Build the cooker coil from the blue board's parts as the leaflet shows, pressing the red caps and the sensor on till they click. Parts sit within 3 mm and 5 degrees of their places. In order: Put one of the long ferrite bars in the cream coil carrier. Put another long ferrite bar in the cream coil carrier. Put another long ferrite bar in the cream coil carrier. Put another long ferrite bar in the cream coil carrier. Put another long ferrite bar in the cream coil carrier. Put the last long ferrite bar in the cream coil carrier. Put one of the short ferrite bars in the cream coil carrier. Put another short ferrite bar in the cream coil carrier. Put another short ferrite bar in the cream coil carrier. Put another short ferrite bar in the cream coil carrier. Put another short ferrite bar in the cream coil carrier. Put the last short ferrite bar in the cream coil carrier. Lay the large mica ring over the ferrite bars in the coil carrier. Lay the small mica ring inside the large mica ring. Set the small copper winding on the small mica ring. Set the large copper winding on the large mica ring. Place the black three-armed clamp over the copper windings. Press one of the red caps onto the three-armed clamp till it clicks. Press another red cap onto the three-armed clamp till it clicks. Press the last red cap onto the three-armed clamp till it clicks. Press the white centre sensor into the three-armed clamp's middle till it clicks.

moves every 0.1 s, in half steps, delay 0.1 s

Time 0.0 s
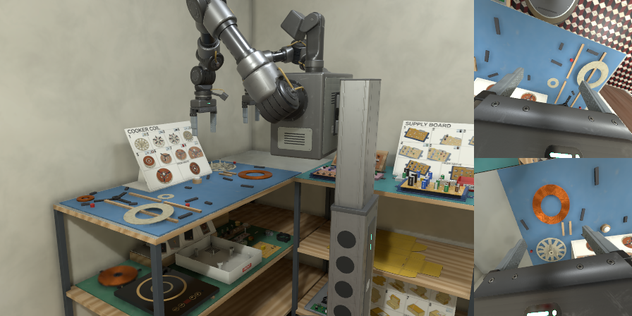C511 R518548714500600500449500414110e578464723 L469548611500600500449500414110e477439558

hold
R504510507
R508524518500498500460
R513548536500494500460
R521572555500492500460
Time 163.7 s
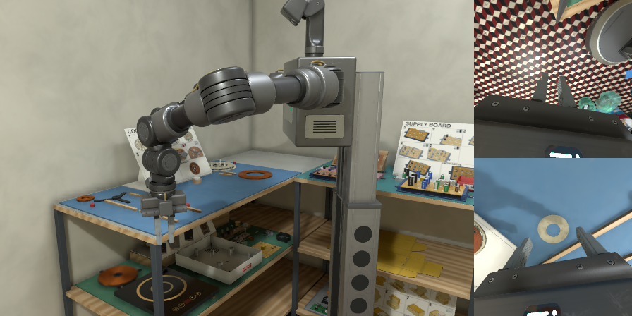C511 R425608624500600500549500413088e468512659 L452601480500600500594500534020e495506445

R503526498
R503530496
R501526497
R500522500500502500500
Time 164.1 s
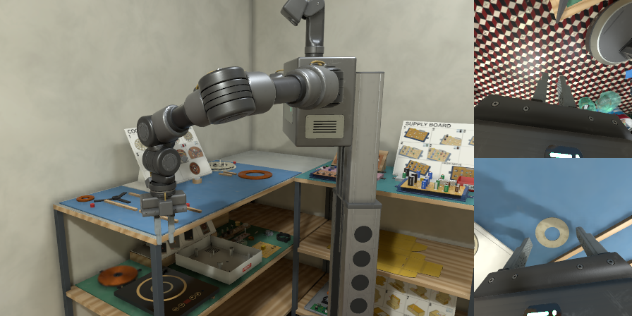C511 R426613624500600500549500413088e468516658 L452601480500600500594500534020e495506445

R499516503
R501510502
R501504502500500500470
hold
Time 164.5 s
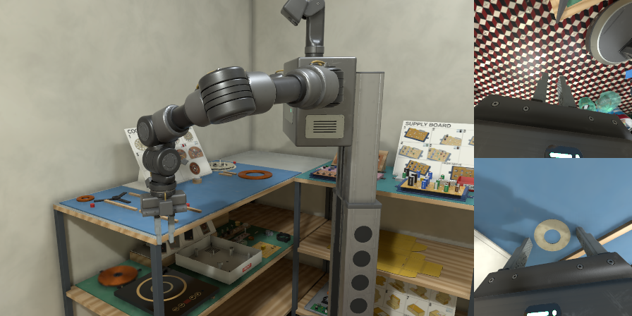C511 R426615624500600500548500412088e468517657 L452601480500600500594500534020e495506445

hold
hold
hold
hold
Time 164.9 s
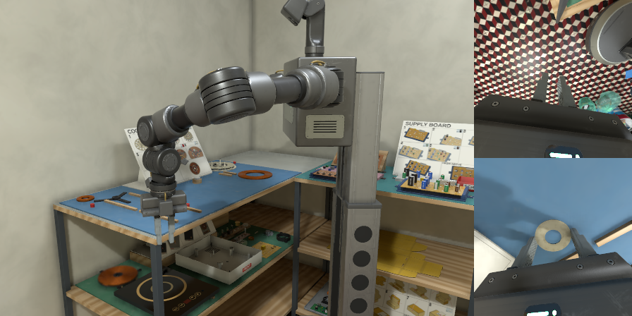C511 R426615624500600500548500412066e468517657 L453601480500600500594500534020e495506445

R500502500
R500484500
R504462507
R521440534500498500500e506452561
R542432563498498501500e517442600
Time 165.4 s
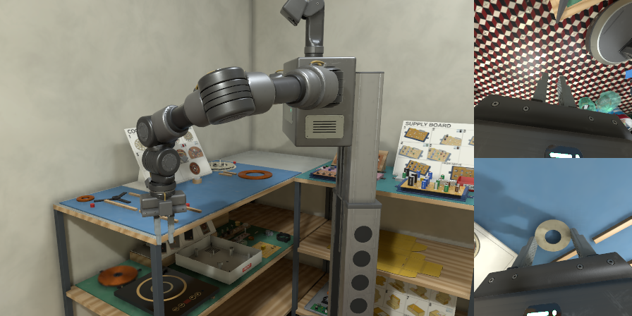C511 R427609626500600500549500413066e469512662 L452602480500600500594500534020e495506445

R556442592
R560454608500502500500
R561476617501504497500
R557490619502506495500
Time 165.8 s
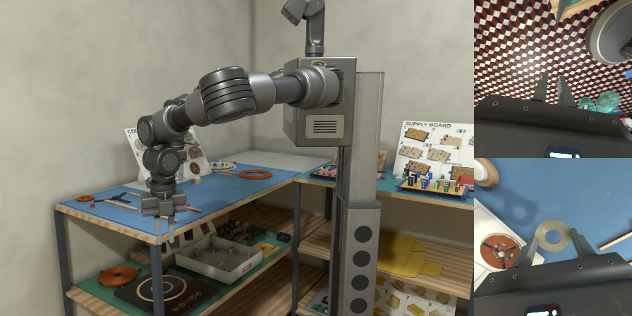C511 R439599647499600500548500412066e477504687 L452601480500600500594500534020e495506445

R556504620503508494500e553492592
R556508620503508494500e558494584
R558508621503506496500e564492586
R562504619501504497500
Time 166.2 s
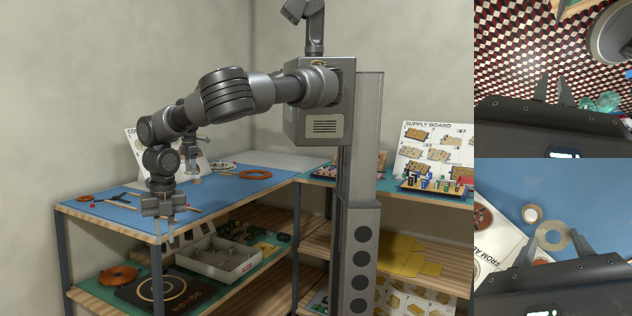C511 R449600669503600501544500410066e486504702 L452601480500600500594500534020e495506445

R565498617502500499500
R566492614502498499500
R566488614500496500500
R563486614500496500500
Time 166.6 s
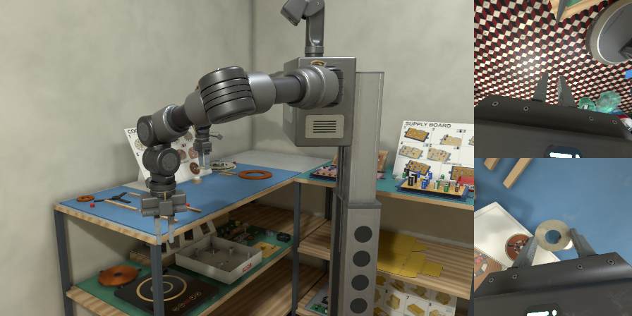C511 R464599696503600502544500410066e508502722 L452601480500600500594500534020e495506445

R558488616498496501500
R549490621499498503500
R535496625499502503500e573496533
R524502626501504502500e550498520
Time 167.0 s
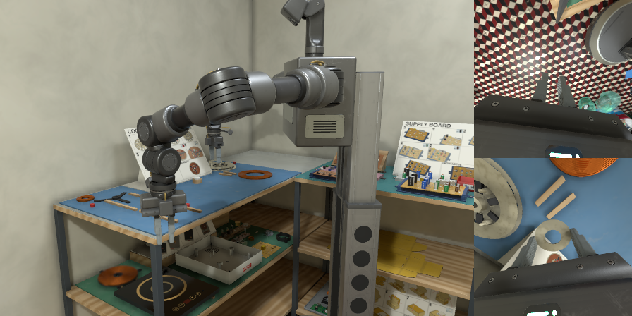C511 R474597717502600501546500411066e523502731 L452601480500600500594500534020e495506445

R511508631501506502500e526500510
R503512629501508502500
R495512622501510502500
R492516610501510502500
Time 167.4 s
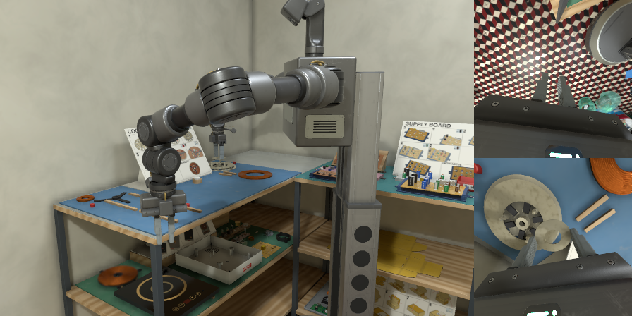C511 R476599747501600500541499409066e528503733 L452601480500600500594500534020e495506445

R492520580501508502500
R495526549
R495522519
R497516504
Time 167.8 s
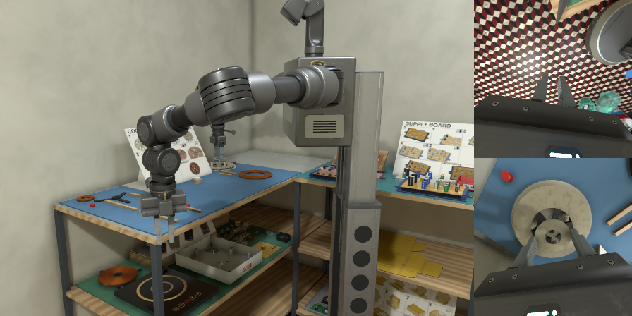C511 R475604759500600500537500407066e522506731 L452601480500600500594500534020e495506445

R499508498
hold
R500502500
hold
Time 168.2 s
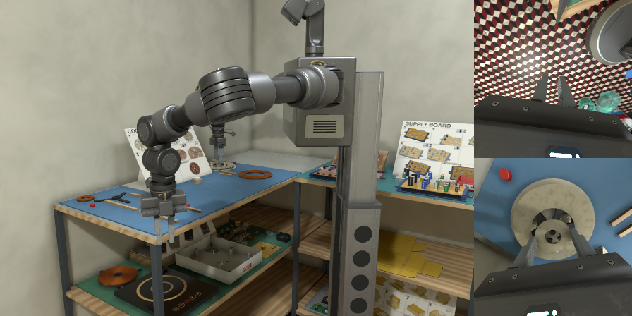C511 R475605759500600500537500407066e522507730 L452601480500600500594500534020e495506445

hold
hold
R503508501495500512500
R503514501490500524500
R506518503490500526500
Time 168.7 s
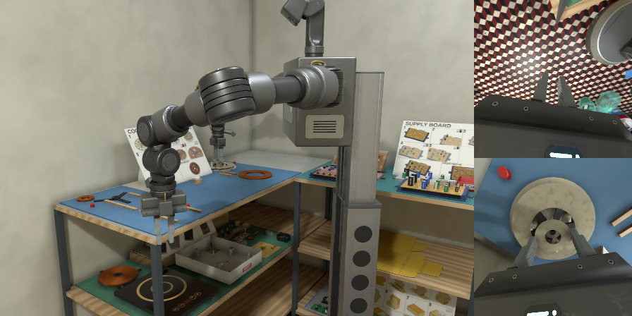C511 R474606759498600499538500407066e524507731 L452601480500600500594500534020e495506445

R504516503491500521500
R501514502493500513500
R499508498
R495504496500500500500
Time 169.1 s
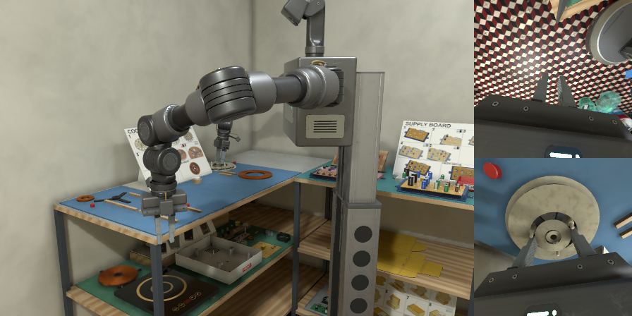C511 R475609759483598493538500407066e533509735 L453601480500600500594500534020e495506445

R493502495504500495500
R495504498507500484500
R497506499510500476500
R500510500510500476500
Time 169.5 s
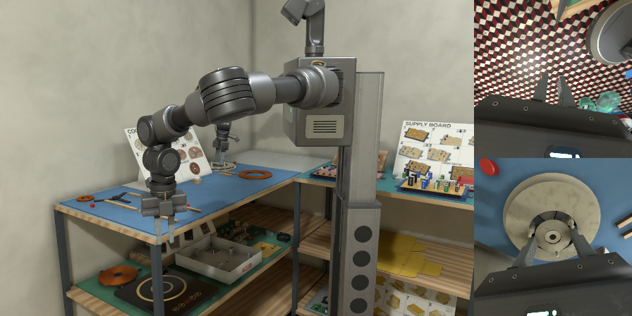C511 R475610759489599496538500407066e526510732 L453601480500600500594500534020e495506445

R500512500508500482500
hold
R503504501
hold
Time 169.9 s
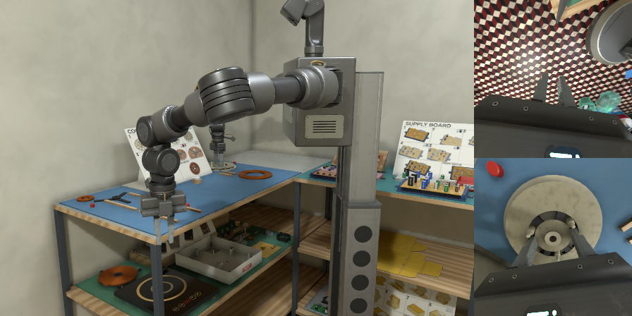C511 R475612759500600500538500407066e520511729 L452601480500600500594500534020e495506445

hold
hold
R499500498500500500510
R500500500500500500507
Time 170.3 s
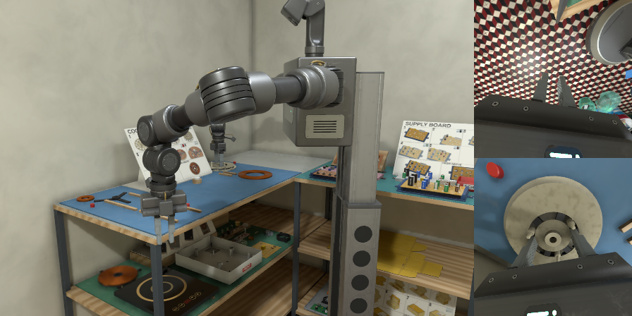C511 R475612759500600500538500407066e520511729 L452601480500600500594500534020e495506445

R500500500
hold
R500496500
R500478500
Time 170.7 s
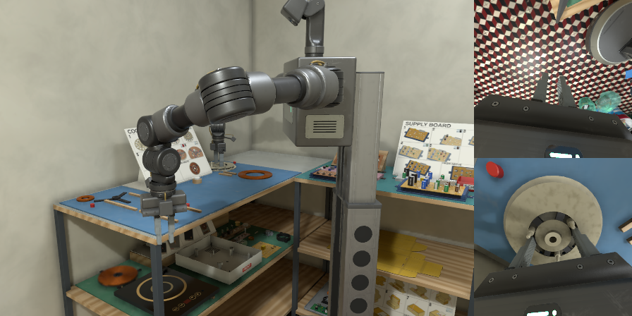C511 R475612759500600500538500407073e520511729 L452601480500600500594500534020e495506445

R501458493500498500515
R509452454500480500500
R518460410498458501500
R528472381498440501500
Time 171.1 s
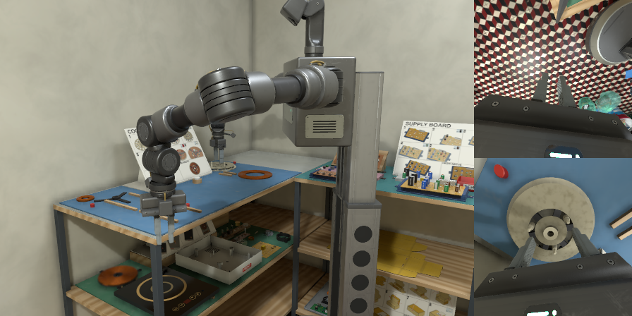C511 R476605753500600500546500411073e528505733 L452601480500600500594500534020e495506445

R531480371500432500500
R525488365498428501500e525488509 Le499500498
R515490366496430500500
R501492374497434499500
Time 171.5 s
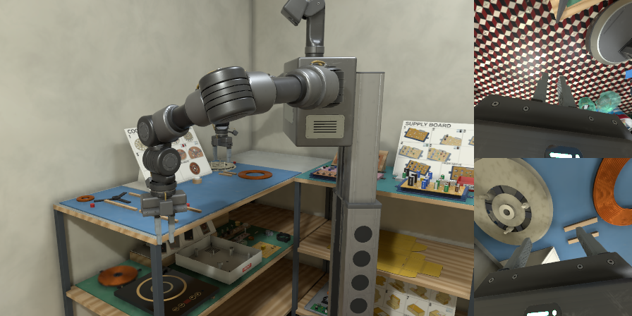C511 R481601727499600500581501442088e535503735 L453601480500600500594500534020e495506445

R491494389499440498500
R492502420501456497500
R495508450502472499500
R498508476500486500500
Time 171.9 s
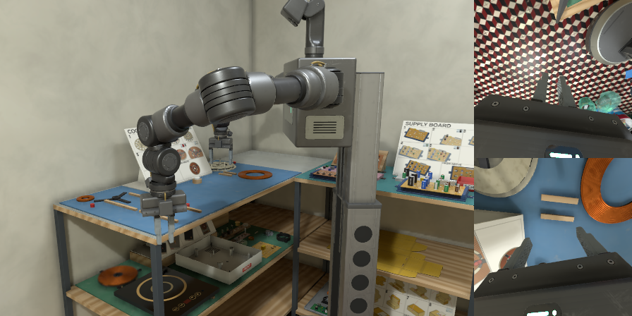C511 R480600707500600500597500476088e526503732 L452601480500600500594500534020e495506445

hold
hold
hold
hold
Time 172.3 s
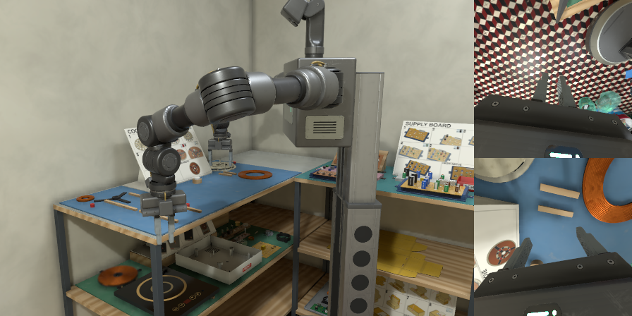C511 R480601705500600500598500480088e526503732 L452601480500600500594500534020e495506445

B500500503
B500500510
B500500522
R499500498 L501500497 B500500534
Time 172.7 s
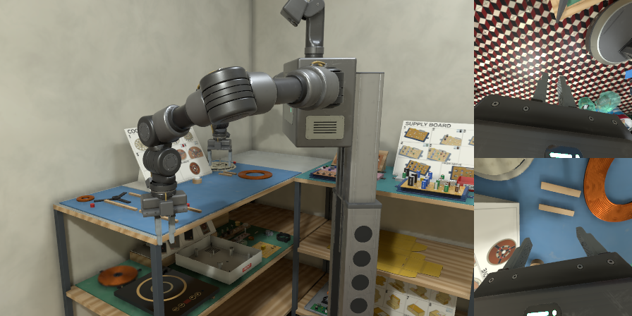C511 R477601703500600500598500481088e521503730 L454601478500600500594500535020e499506443

B500500545
R499498494 L502502495 B500500554
B500500562
B500500568
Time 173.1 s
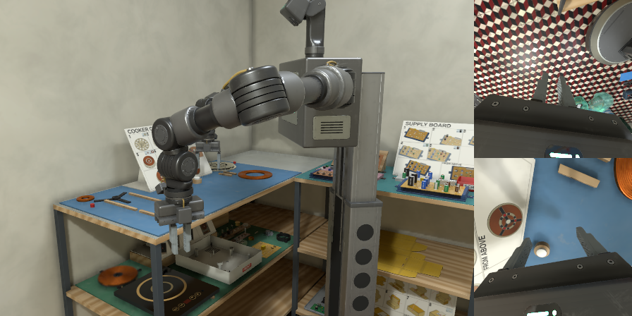C511 R460601687500600500600500496088e498503719 L470601461500600500588500548020e521506432

R500500500 B500500574
L502500499 B500500577
B500500579
L502500499 B500500577
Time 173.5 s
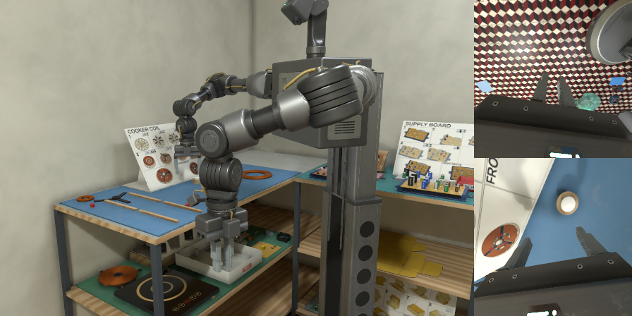C511 R441601662500600500599500515088e475503704 L495601442500600500576500564020e547506424

B500500576
L501498502 B500500573
B500500567
B500500560
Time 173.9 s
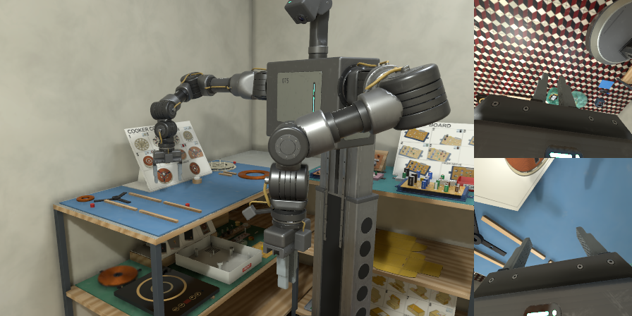C511 R426601629500600500593500537088e449503677 L529601427500600500560500580020e583506421

B500500551
L498498501 B500500542
R499500503 L497498502 B500500532
B500500520
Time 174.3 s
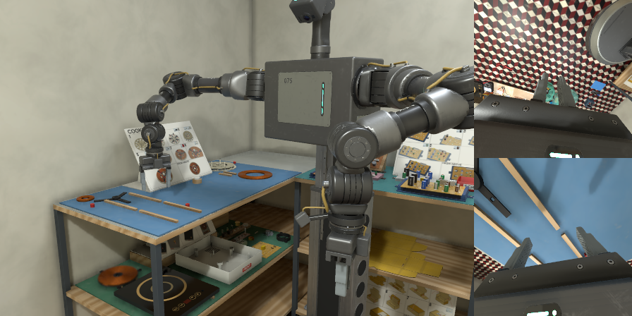C511 R420601602500600500585500553088e434503652 L556601420500600500545500589020e612506425

R500500504
L497500502
hold
hold
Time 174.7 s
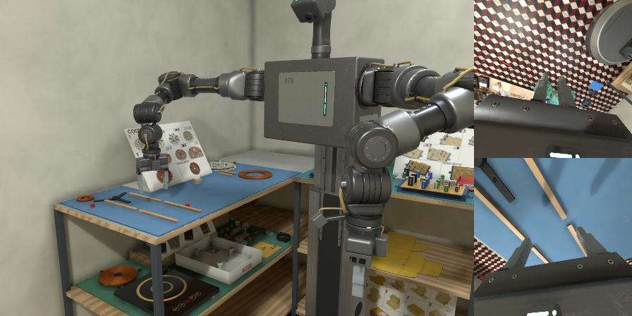C511 R419601598500600500584500555088e433503650 L559601420500600500543500590020e614506425

R500500500 L502500499
hold
hold
hold
